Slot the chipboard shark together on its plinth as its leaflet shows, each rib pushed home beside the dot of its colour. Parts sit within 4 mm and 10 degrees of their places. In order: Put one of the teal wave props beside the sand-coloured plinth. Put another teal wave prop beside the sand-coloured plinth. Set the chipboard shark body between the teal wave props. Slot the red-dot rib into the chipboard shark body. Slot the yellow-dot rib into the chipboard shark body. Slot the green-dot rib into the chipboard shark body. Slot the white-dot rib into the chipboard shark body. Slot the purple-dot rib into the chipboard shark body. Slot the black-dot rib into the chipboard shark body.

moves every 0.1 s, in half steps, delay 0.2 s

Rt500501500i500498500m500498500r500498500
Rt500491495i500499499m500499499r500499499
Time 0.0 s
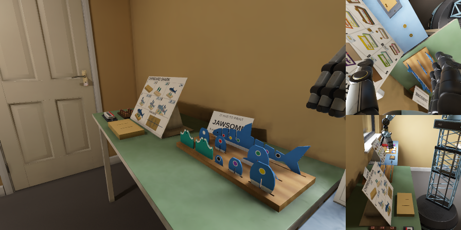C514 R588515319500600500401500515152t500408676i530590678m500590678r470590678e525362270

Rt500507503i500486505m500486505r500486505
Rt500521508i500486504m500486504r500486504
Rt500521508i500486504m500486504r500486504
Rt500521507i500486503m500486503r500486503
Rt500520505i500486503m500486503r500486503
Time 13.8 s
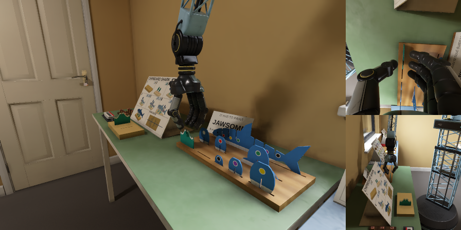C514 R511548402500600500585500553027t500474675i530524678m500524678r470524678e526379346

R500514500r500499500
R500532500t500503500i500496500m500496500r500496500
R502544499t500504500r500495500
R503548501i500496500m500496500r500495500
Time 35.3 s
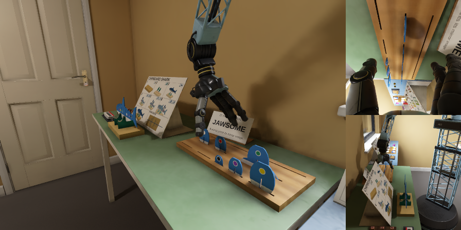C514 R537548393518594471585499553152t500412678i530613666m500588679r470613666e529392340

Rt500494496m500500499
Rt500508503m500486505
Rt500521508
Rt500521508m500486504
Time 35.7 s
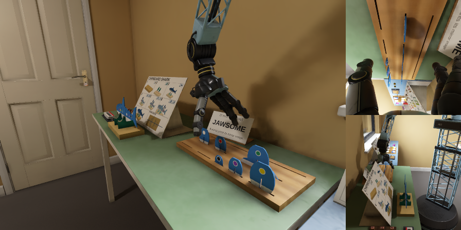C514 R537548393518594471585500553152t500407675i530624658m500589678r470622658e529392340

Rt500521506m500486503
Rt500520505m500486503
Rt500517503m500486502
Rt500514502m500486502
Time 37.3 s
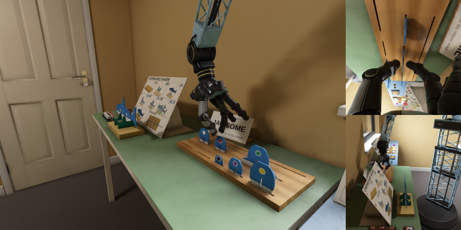C514 R537550393518594471585500553015t500479677i530624657m500518678r470625657e529394341

hold
hold
R498516501t500503500m500497500
R498534501t500505500m500496500
R498540501m500496500
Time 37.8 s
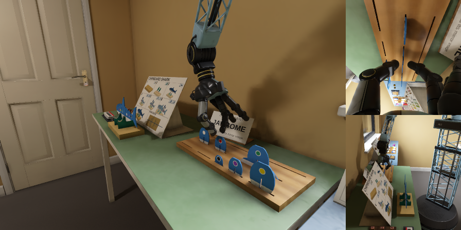C514 R537551393518594471585500553021t500477676i530624657m500521678r470625657e529395341

R500530500t500505500m500496500
R500516500t500505500m500496500
Rt500505500m500496500
Rt500505500m500496500
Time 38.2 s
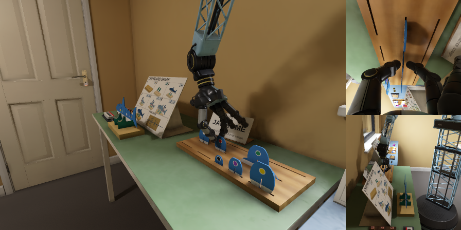C514 R537558393518594471585500553012t500482676i530624657m500517678r470625657e529400343

Rt500505500m500496500
Rt500505500m500496500
Rt500504500m500495500
Rt500506497i500498502m500489495r500498501
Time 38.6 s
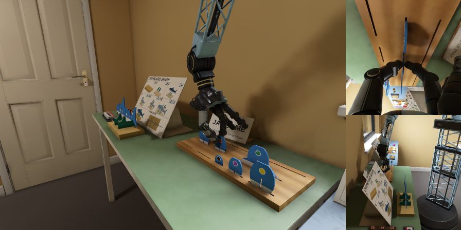C514 R537558393518594471585500553002t500487676i530624657m500512678r470625657e529401343

R499500498501500497500t500513493i500493506m500477488r500495504
R499496498504498492500t500520489i500493506m500469481r500493506
R497488499507496489500i500492506m500470483r500492506
R496472499506496492500t500520490i500492506m500469483r500492506
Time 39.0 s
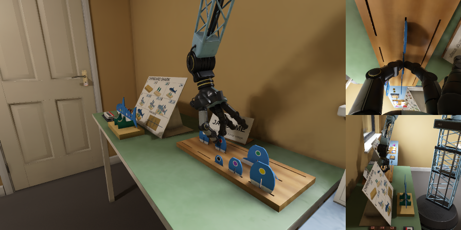C514 R537558393519594472585499553000t500489676i530622659m500510678r470622659e529401343

R494454502i500492506r500492506e501460491
R484434508i500492505r500492505e499448492
R465424514i500492505r500492505e495438497
R432424525i500492505r500492505e488442515
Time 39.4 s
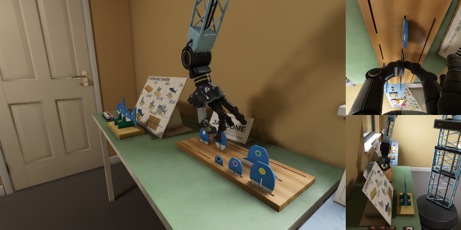C514 R537553393525594476584492554000t500490675i530612667m500510677r470613666e529394343

R405436537i500492505r500492505
R388452542i500493504r500492505
R381462547e474482560
R379466547e471488563
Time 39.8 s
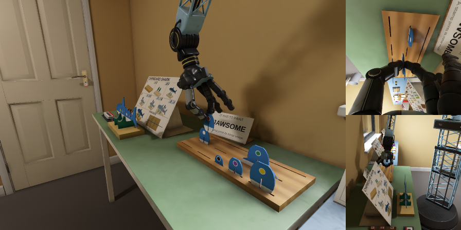C514 R524538398525594476583492554000t500490675i530603673m500510677r470603672e527382345

R379468549e466490568
R381468553498492501500i500499500r500500499e461492572
R383466559498484501500e457492574
R388466561498470501500i500498500r500500499e452488576
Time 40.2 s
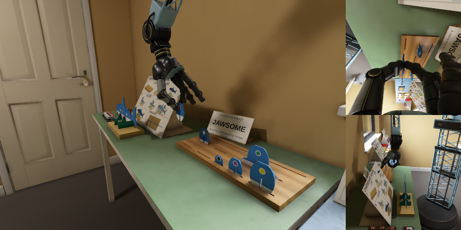C514 R498530407525594476584492554000t500490675i530599675m500510677r470598676e520378359

R389466565498458501500i500497501r500497501e446484577
R391466571500450500500e440484577
R394468574500446500500e437484574
R401466580500442500500e436484568
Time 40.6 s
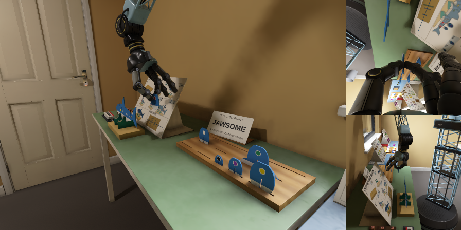C514 R474522420530594481570492571000t500490675i530596676m500510677r470597675e510375375

R406466585500440500500e438484561
R411466587500440500500
R415468592501440502500
R418468595501440502500e441488545
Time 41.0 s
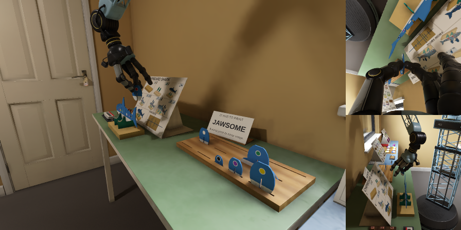C514 R453515437535593494535492593000t500490675i530595676m500510677r470595676e496372390

R421468597500440500500e448490539
R421466598502442499500e449492536
R423474596503444501500e452498533
R433514584503448501500e461524534
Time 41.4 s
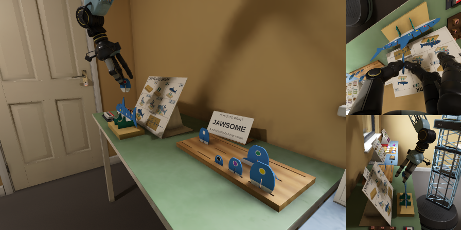C514 R435509458534594509492493599000t500490675i530595676m500510677r470595676e483369400

R450558565503452501500e471550533
R472584537503464501500e484564527
R489586512503476501500e493560517
R500570500503488501500e498552511
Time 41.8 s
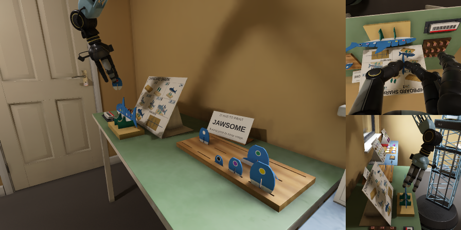C514 R420511476528594522455493589000t500490675i530595676m500510677r470595676e474374408

R501552497e500538506
R501528497e503518501
Re504506499
hold
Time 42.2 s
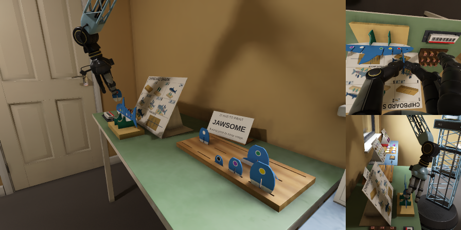C514 R418526478525593525445493583000t500490675i530595676m500510677r470595676e472384411

R502500499
hold
hold
R502502499
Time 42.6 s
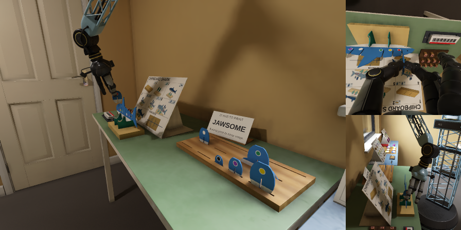C514 R419527477525593525445492583000t500490675i530595676m500510677r470595676e473385411

R504506501
R503514501
R500520500500498500500
R499524498
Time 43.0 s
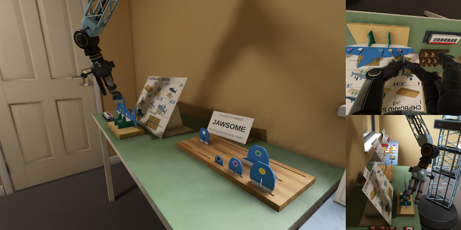C514 R419528478525593525445492583000t500490675i530595676m500510677r470595676e473386411

R500528500
R500528500
R500524500e501524502
R500520500
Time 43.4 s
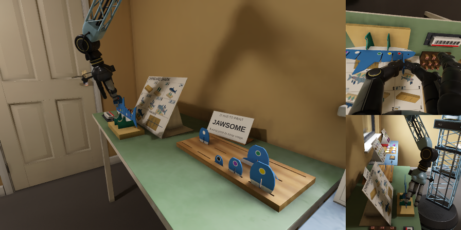C514 R419533478525593525444492583000t500490675i530595676m500510677r470595676e472389412

R502520499
R500520500
R499522498
R499522498
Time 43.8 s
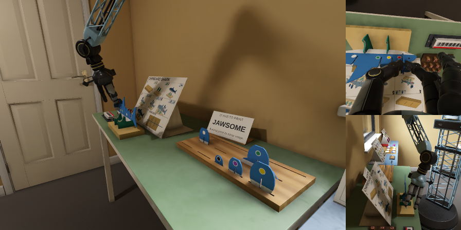C514 R419538478525593525444492583000t500490675i530595676m500510677r470595676e471393412

R500522500
R498518501
R498514501
R500506500
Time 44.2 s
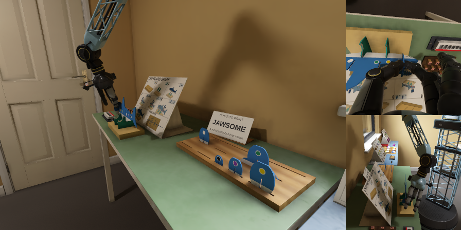C514 R419543478525593525445492583000t500490675i530595676m500510677r470595676e470397413

hold
hold
hold
R500502500t500515493m500476488
Rt500505498m500491497
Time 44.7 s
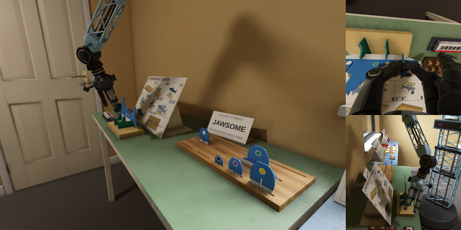C514 R419544478525593526444492583000t500490675i530595676m500510677r470595676e470398413

Rt500499500m500500501
Rm500501500
Rt500499499
Rm500500499
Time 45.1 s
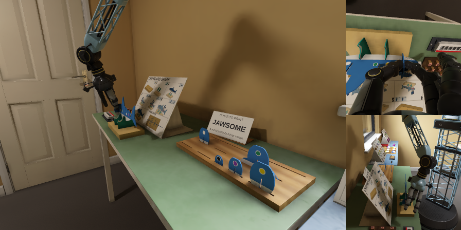C514 R419544478525593526444492583000t500488676i530595676m500511679r470595676e470398413

R500498500t500497500m500502499
R500492500t500492500i500510495m500507499r500510495e506500500
R500476500t500488501i500519489m500510500r500519489e507484496
R502458499t500491501i500520488m500507501r500520488e510468492
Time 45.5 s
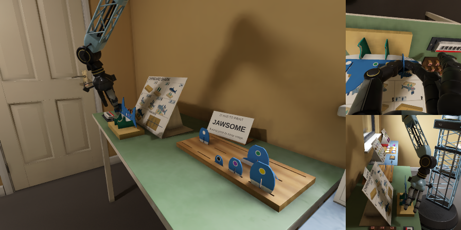C514 R419544478525593526444492583003t500486675i530595676m500513677r470595676e470398413

R500434500t500495501i500518488r500518488e513452489
R506418494i500511492r500513491e518434483
R533416472i500508494r500508494e536424469
R562430447r500504497e557428451
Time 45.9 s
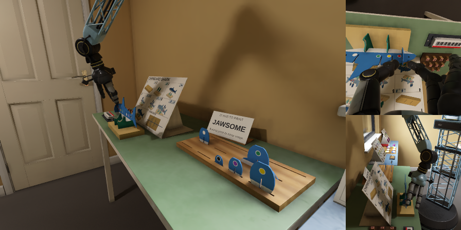C514 R419533478525593526444492583021t500477676i530618662m500521678r470618662e472392412

R587460426i500503497e571444440
R598492416i500501499r500501499e577464434
R601510413e574478433
R601514413e570486432
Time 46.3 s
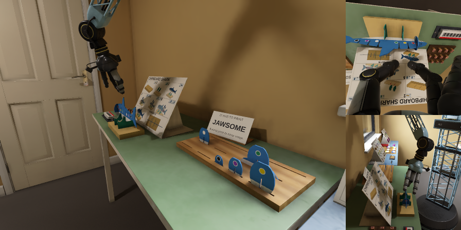C514 R433521466525593526444492583021t500477676i530624658m500521678r470624658e483377402

R601514411e569486428
R598514410r500502498e565488425
R598514410e565488419
R596514410500504500500e562492416
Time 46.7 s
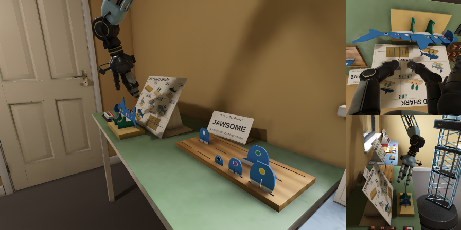C514 R455524447525593526444492583021t500477676i530625657m500521678r470623658e499373387

R596514408499516498500e555496420
R593514407497530499500e551502421
R591512408497540499500e545504426
R591514408497546499500e541506427
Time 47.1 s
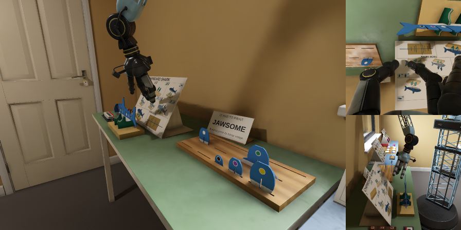C514 R475527428527593524451492587021t500477676i530625657m500521678r470623659e512372370

R589514407496550499500e537506428
R588514405496552499500e534506427
R585514403496554499500e532506426
R585514402496554499500e527506425
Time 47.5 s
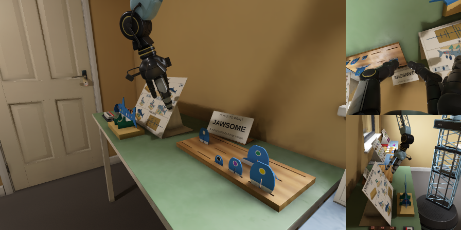C514 R495530408533594512483494598021t500477676i530625657m500521678r470623659e521373353

R585512402497556499500e525504424
R584512400498556501500e520502423
R582514398496556501500e520502417
R580514399496554501500e517504418
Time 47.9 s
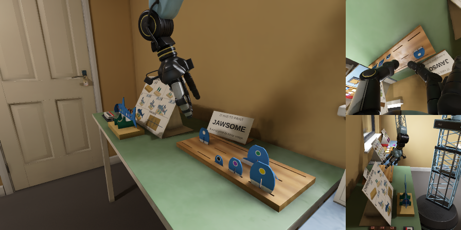C514 R513533387535594496523495597021t500477676i530625657m500521678r470623659e528374337

R579512397496554501500e513502420
R581512396498552501500e510500418
R579514397498548501500e507502422
R575516403498544501500e505508429
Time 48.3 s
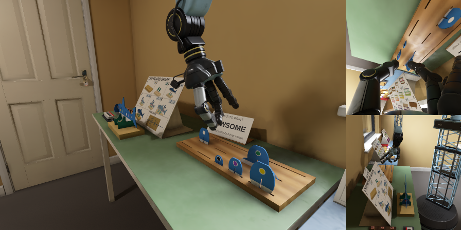C514 R530536365528594481560498580021t500477676i530625657m500521678r470623659e532375319

R563528419498538501500e506522443
R546540438498530501500e507534459
R526544464498518501500
R512538485500508500500
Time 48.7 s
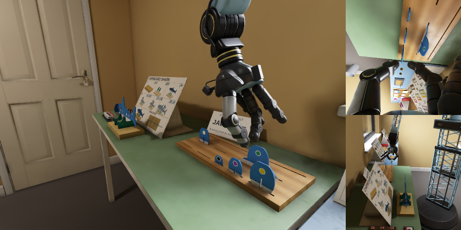C514 R545541346520594473581499558021t500477676i530625657m500521678r470623659e533377304

R501524497
hold
hold
hold
